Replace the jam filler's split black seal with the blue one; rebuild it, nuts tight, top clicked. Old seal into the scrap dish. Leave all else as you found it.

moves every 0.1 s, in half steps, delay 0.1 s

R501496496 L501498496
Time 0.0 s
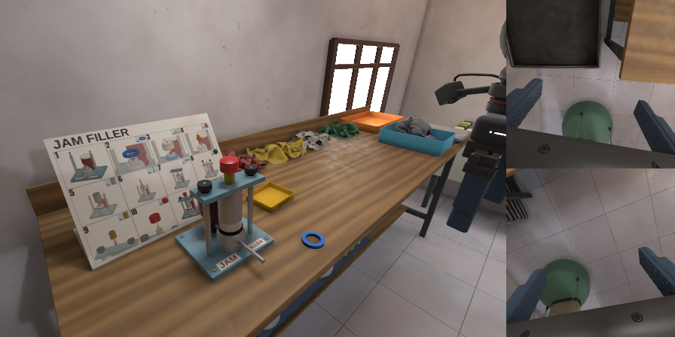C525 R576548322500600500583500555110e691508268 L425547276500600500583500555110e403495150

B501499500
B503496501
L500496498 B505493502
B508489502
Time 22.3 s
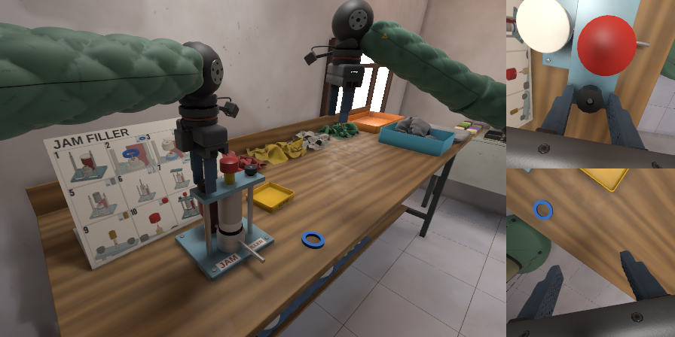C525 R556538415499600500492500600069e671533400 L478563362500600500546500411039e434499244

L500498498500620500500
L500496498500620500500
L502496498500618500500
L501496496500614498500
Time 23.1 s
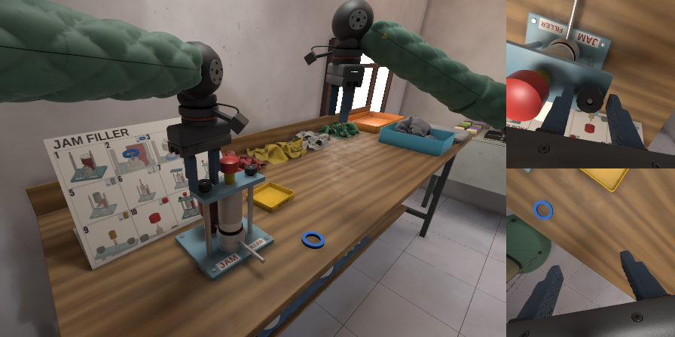C525 R556538415499600500492500600069e671533400 L477562362500600500432500427039e431489246

L501498496500498500461
hold
L501498496500500500500
hold
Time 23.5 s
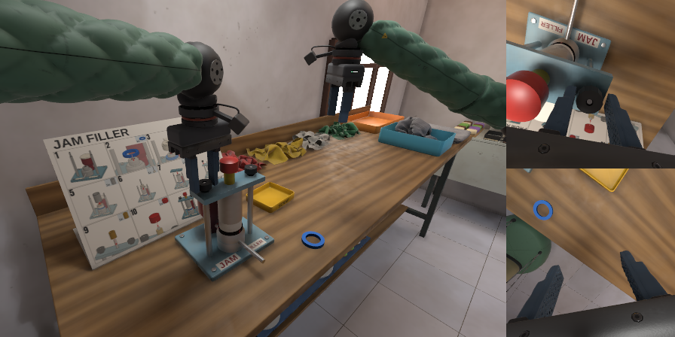C525 R556538415499600500492500600069e671533400 L478563363500600500432500427029e431489246

L499498496500498500500
L499498496500468500500
L499496496500424500500
L499496496500394500500
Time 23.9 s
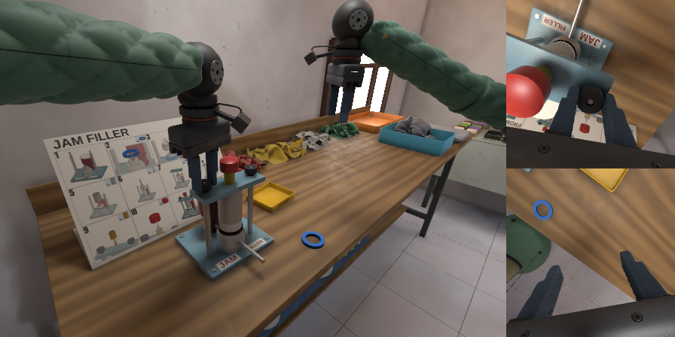C525 R556538415499600500492500600069e671533400 L478563363500600500452500412029e432491245

L499496496500382500500e512530504
L499496496500378500500
L499496496500380500500
L499496496500380500500
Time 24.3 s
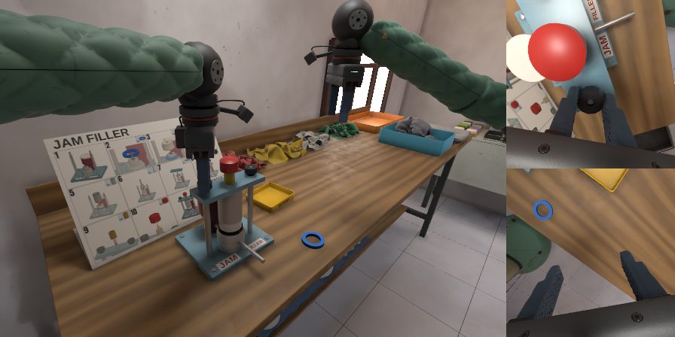C525 R556538415499600500492500600069e671533400 L478562363500600500533500406029e434498244

L499496496500378500500e514536502
L499496494500380500500
L499496494500378500500
L499496494500376500500e518538503
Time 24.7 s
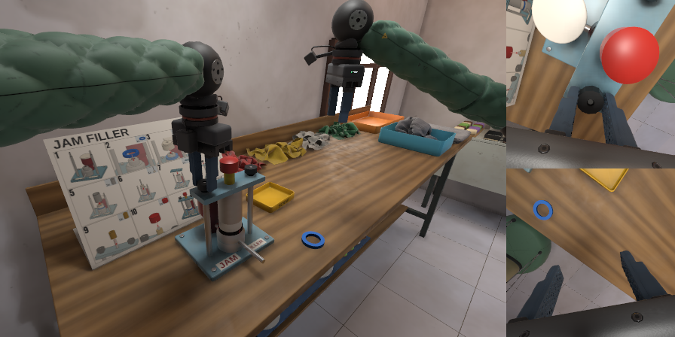C525 R556539415499600500492500600069e671533400 L478562363500600500593500462029e436505243

L499496494500376500500
L501496494500376500500
L501496494500378500500
L501496494500380500500e523542505
